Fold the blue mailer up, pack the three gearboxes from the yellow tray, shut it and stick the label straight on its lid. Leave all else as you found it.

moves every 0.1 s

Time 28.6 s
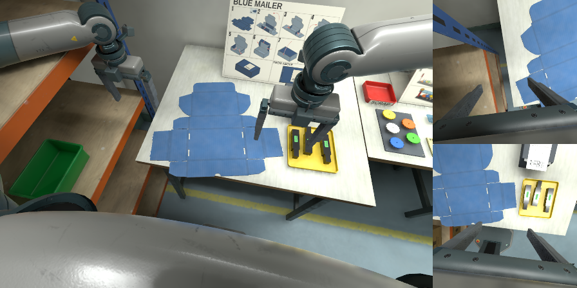C561 R545617322500600500598500479128e628533309 L432633369500600500598500480128e363559320 E512560

R501499499 L501499499
B500496500
B500487500
B500474500
L504497498 B501461500
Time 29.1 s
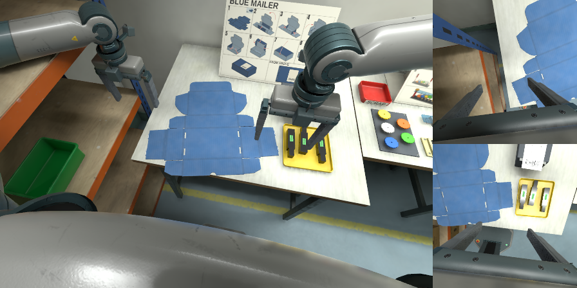C561 R547617321501600500598499479128e628533309 L433634369501600500598499480128e363559320 E512560

B501450500
B501442500
B500437499
B500436499
B500437500
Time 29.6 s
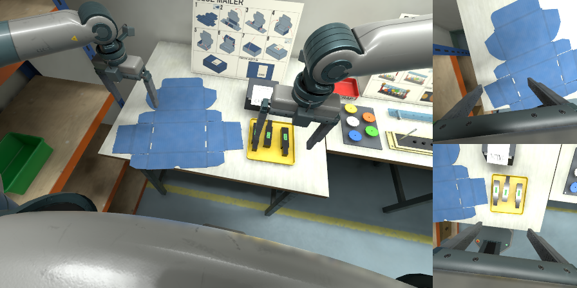C561 R545617322500600500598500479128e624533310 L432633369500600500598500479128e359559321 E512560

B501441500
B501448500
B501458500
B500469500
B500482500
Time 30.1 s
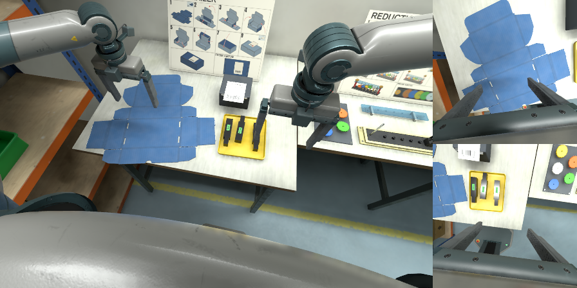C561 R545617322500600500598500479128e626533310 L431633369500600500598500480128e361559320 E512560

B500493502
R496499499 B501497510
B502494523
B504488538
B505484550
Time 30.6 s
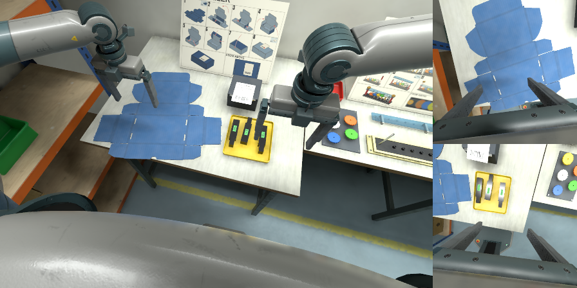C561 R546617322500600500598500479128e629533307 L432633369500600500598500480128e365559323 E512560

B506481560
B506478568
B507477574
B508477576
B508478575
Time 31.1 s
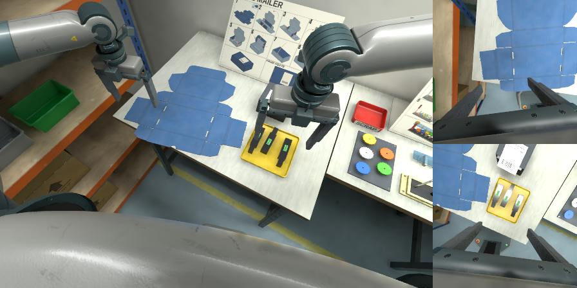C561 R545617322500600500598500479128e629533306 L432633370500600500598500479128e364559324 E512560

B507478572
B506480565
B506483556
B505486545
B503490533
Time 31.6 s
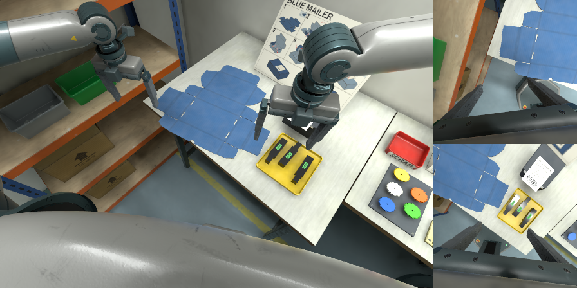C561 R545617322500600500598500479128e628533308 L432633369500600500598500480128e363559322 E512560

B501495519
hold
hold
hold
hold
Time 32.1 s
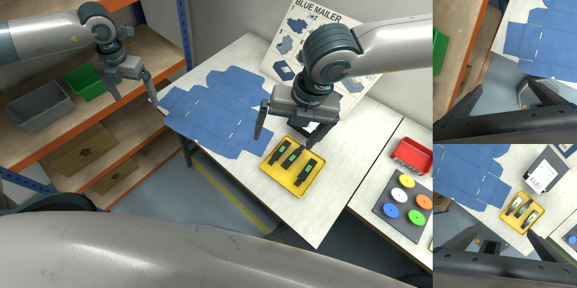C561 R545617322500600500598500479128e628533310 L432633369500600500598500479128e363559320 E512560

hold
R496498501499499500468 L504501489496495495486
R491496503497497501460 L507504480492490489471
R486494505496496501460 L510504473489486484500
R484493507495495502460 L512502471488483481486
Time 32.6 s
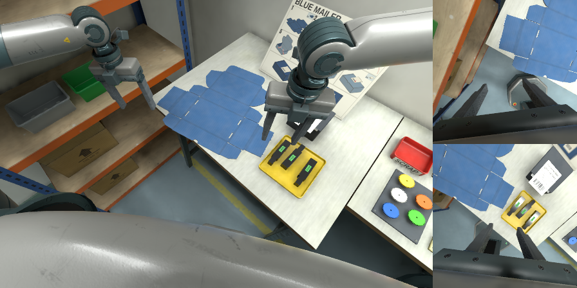C561 R543617323500600497598500482067e625533311 L433634365509599494599490488099e360559317 E512560

R482492507495494502465 L514498471486480479500
R480492507494493503460 L515493473485477477485
R477490507494492504468 L517486476484474475500
R473489506493491505500 L518479480484471474500
R470486505492489507500 L518471487483467472500
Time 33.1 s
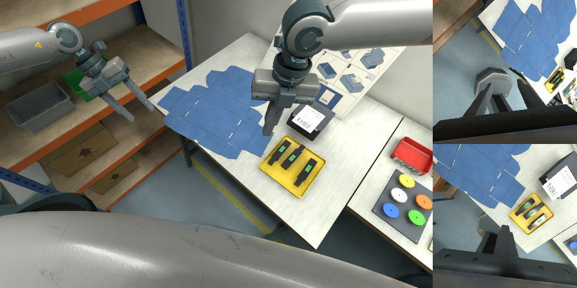C561 R535613326496599489600503491000e619533316 L440632355544588483589460524070e352559305 E512560

R467485504491487508500 L518464495483463471500
R466483504491484511500 L518457506483460469500
R466483503492482513500 L517453516483457469500
R467482503494479517500 L516454526483456469500
R469483502496476519500 L516458532484455471500
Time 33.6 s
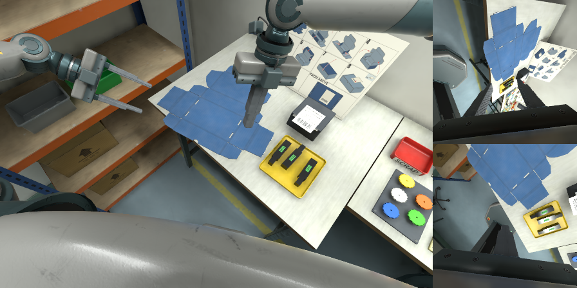C561 R520606328484595474597520516000e612537321 L448614359583555505533444576070e344554290 E512560

R474485503499474522500e499521502 L517467535484454473500
R479488504503473523500 L517476534485456475500
R486492504505477520500 L515488526488463481500
R493496504507482516500 L513496517490473487500
R497498504507487512500 L512500510493480491500
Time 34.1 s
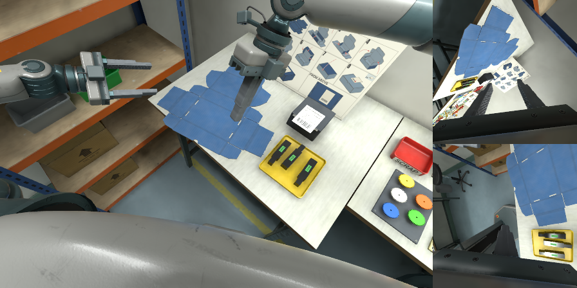C561 R512603330469590470578543546000e613545320 L453607370584535542474459587070e342552284 E512560

R498499503507489511500 L511501508494483493500
R499500503507489510500 L511502506494484493500
R500502505510487511500 L514505507492481492500
R502505510516482514500 L520510507487474490500e509531514
R504509515522479516500 L523514507482467488500e514541521
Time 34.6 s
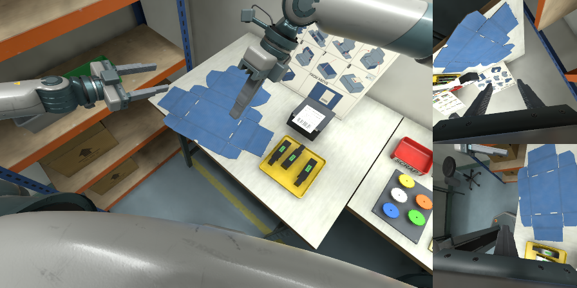C561 R512604333459588475559546566000e617551318 L459609374573532560446474580070e344558287 E512560

R505512519527478516500 L522518506477463488500e521549528
R504514523528481513500 L515521508474461489500e527551534
R501515526528485510500 L507525509471460490500e533550539
R497515531527490507500 L498527512469459491500
R493514535524495505500 L490528513467458491500
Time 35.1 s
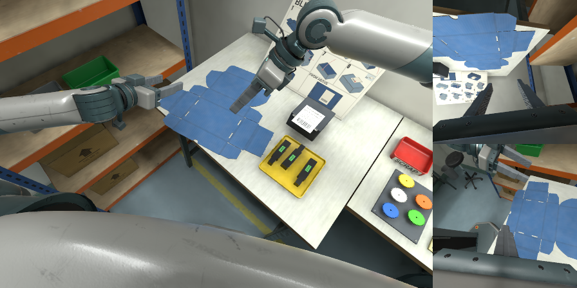C561 R512609342449586495536526589000e624560312 L463617378545547576412507547070e353577300 E512560

R488512538521500503500 L485525513467457491500
R485510540518504502500 L482521510466456491500
R481508540515508502500 L482515506466456491500
R480506540513510503500 L483509500467457491500e539506543
R478503538511512503500 L487502495469460491500e536500539
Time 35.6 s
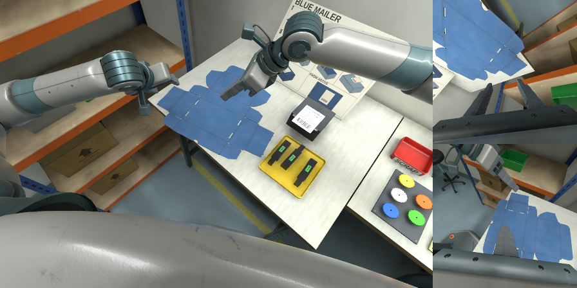C561 R505614360447582520541504591000e620565313 L456626382508580560408528475070e369587317 E512560

R479502536509513504500 L492496489470463491500e532497534
R480500533507513504500 L497491485472466491500e530497529
R481500530505512504500 L501488482474470492500e524490526
R483498527504512504500 L504485481476474493500e516479524
R485498524504511504500 L506482481478478493500e511470522
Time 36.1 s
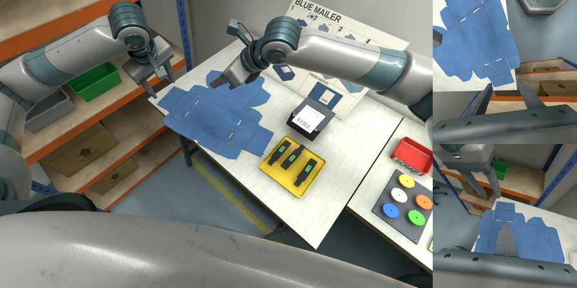C561 R497615373447577536556500583000e612569317 L456623376499596527432520429070e379583328 E512560

R486498521504510505500 L508480480480481494500e506467519
R488498519503510505500 L508479480481484494500e504469515
R490497514502508504500 L507482483485487495500e503475511
L505487489490492497500
hold
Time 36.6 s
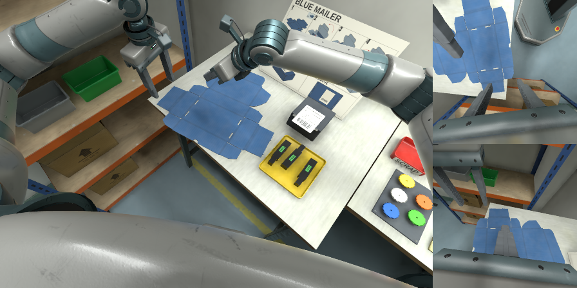C561 R493614380448573544565500576000e607573319 L458616370503600506449507414070e381572334 E512560

R500499500
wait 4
R500499498 L501499498
R501498497
hold
hold
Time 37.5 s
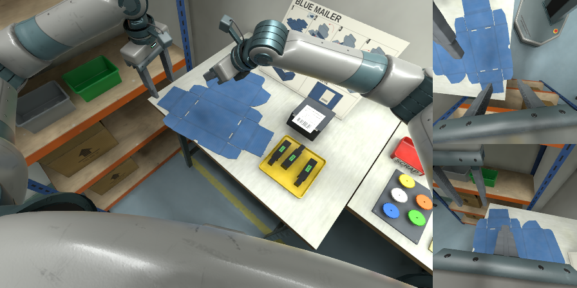C561 R493614379448573544565500576000e606573319 L458616370503600505449506414070e381571334 E512560

hold
hold
R500501499 L500500498
R500505499e500504501 L500505498e501506501
R500512498e500511501 L501512498e501513501
R501520498e500520501 L501520499e502522501
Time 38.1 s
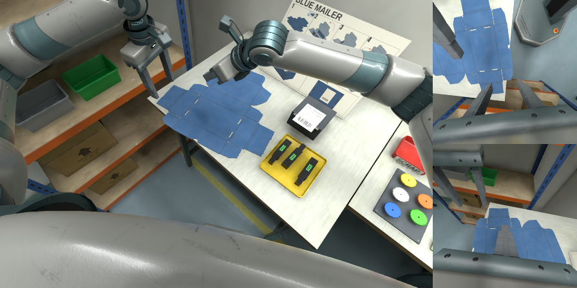C561 R492614379448573544565500576000e606572320 L458616370503600505449506414070e381570334 E512560

R501527499e500528500 L501527499e502528501
R501534499e499533499 L501533499e501533500
R501534499e499534499 L501534499e501533500
R501532498e499532499 L500531499e501532500
R501528499e499530500 L500528499e501530500
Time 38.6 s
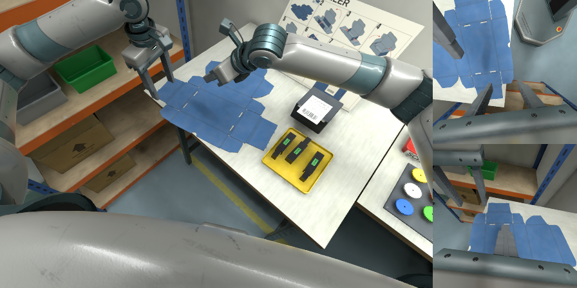C561 R493616379448573544565500576000e606574319 L458618370503600505449506414070e381572334 E512560

R501527499e499529500 L500527499e501529501
R501526499e499529500 L501527499e502529501
R500526499e499527500 L501526499e502528501
R500524499e499525500 L501524499e502526501
R500523498e499524501 L501523498e501525501
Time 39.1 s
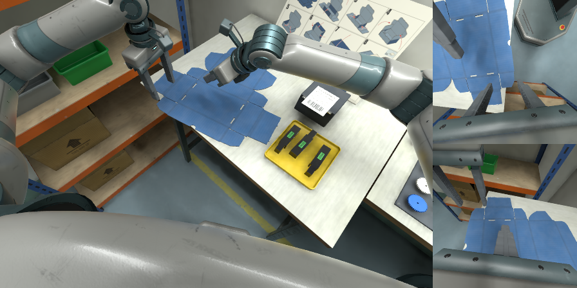C561 R493616379448573544565500576000e606573319 L458618370503600505449506414070e381571334 E512560

R501525498e500526500 L501525498e501526501
R501525498e500527500 L501525498e501527501
R501524499e500526500 L500524499e501527501
R501519499e499523501 L500519499e502525502
R500512499e499517502 L500513499e502518502
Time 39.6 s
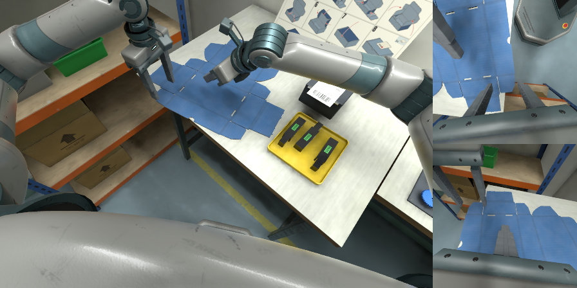C561 R493615379448573544565500576000e607572319 L458617370503600505449506414070e381571334 E512560

Re498509502
L501501499
R501500499
hold
hold
E498492
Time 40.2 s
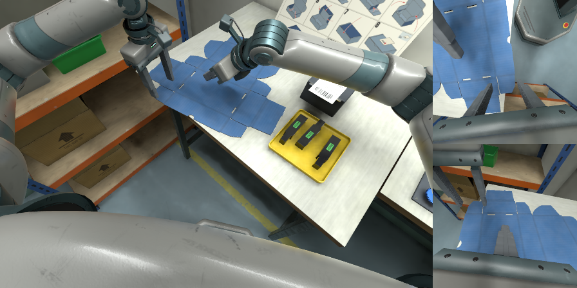C561 R493614379448573544565500576000e607572320 L458616370503600505449506414070e381571334 E512560

E492474
E486454
E485449
E489463
hold
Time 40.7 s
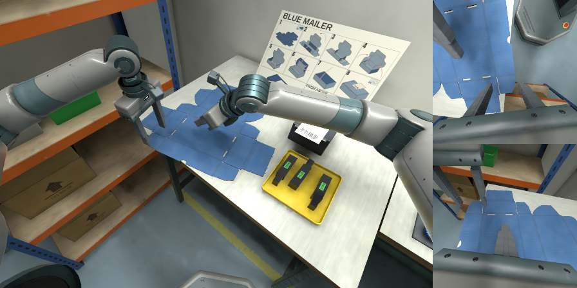C550 R485617375446573541561500579000e602576322 L451619364503600506454506412070e376574324 E509550

hold
hold
hold
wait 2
R500509499
R500519500
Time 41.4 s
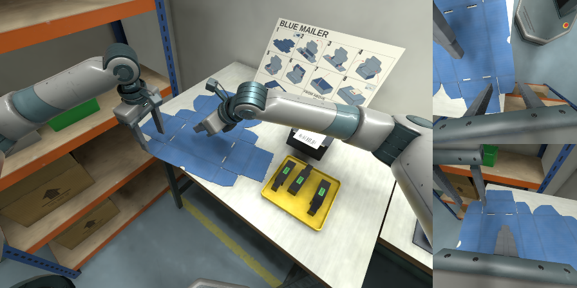C548 R484618375445573541560500580000e601576322 L450620363503600506454506411070e375575323 E509548

R500526500
R500526501501500500500
R500523501
R499521501
R494515504
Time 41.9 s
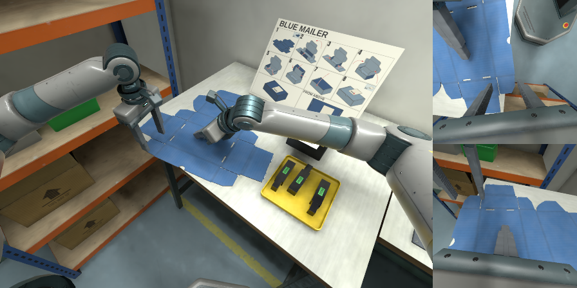C548 R483626376445572542560499580000e600583321 L450619363503600506454506411070e375575323 E509548

R488516509
R482516513
R478516515 L500502502
R477516515 L499508502e499497500
R476515515 L499515503e497495499
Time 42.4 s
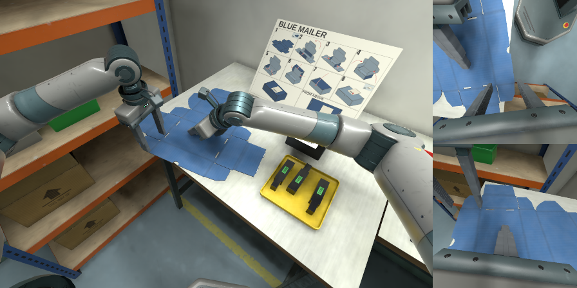C548 R476626381445572542560499580000e594583324 L450621364502600506454506411070e374575324 E509548

R477515515 L498520504e497498498
R477515516 L498522504e498503497
R476515516 L498516502
R478515514
R482515510 L499503501
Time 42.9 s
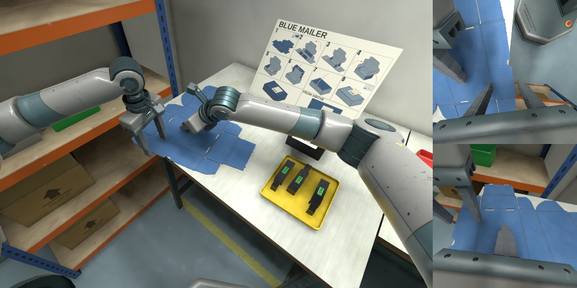C548 R469626387445572542560499580000e585582327 L449627365502600506454506411070e374575323 E509548

R489515506
hold
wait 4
L499501501
L499501502
hold
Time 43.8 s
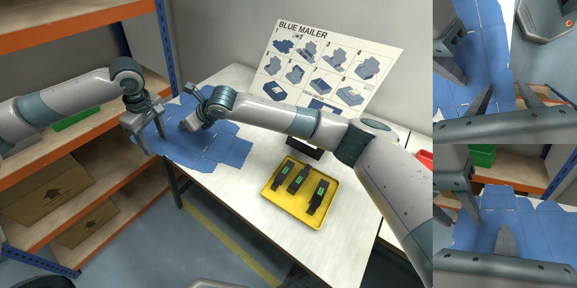C548 R467626388445572542560499580000e583582327 L449628365502600506454506411070e373575323 E509548

hold
L499500500
L499500500
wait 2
L499503502500499500500
L500505504
L503505510
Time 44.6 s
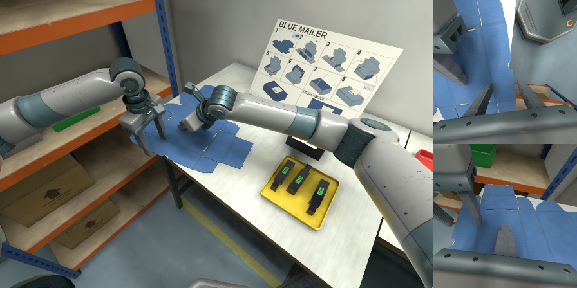C548 R467626388445572542560499580000e583582327 L449628366502600506455506411070e374576323 E509548

L506504515
L505502514
L504500509
L504492507
L504482508
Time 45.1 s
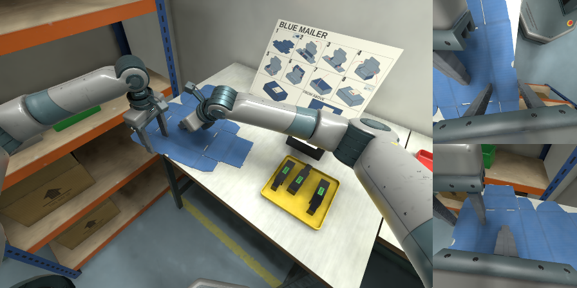C548 R468626389445572543560498580000e583582327 L450629369502600505455505411071e376576325 E509548

L506473510
L508469513
L510470516504499497500
L512472519508499495500
L514476523511499494500
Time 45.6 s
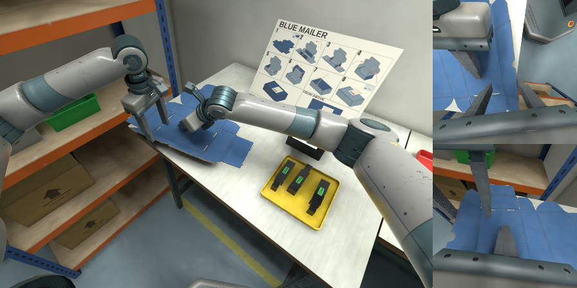C548 R468626389445571543561498580000e583582327 L452617374503600508455509411071e379571328 E509548

L515480525512500493500
L516486527512500493500
L516491529513500493500
L515497529513499493500
L515503529513499493500
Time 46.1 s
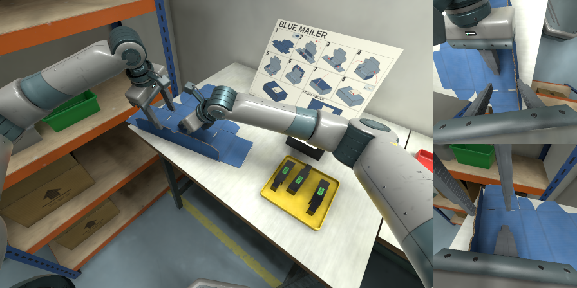C548 R467626388445571543560499580000e583582327 L458612384511597524457526414070e379571329 E509548

L514511527511500494500
L512515524510500495500
L508513517
L503508507
L491498490498500501500
